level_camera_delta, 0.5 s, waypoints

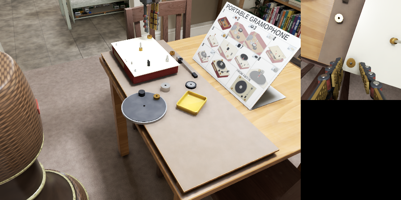R 0 509 1138, 0 100 0, -69 0 -72, 37. Base. Camera 658, 0 65 76, 100 0 0

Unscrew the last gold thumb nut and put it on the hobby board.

R498539502500505501500 B500500500
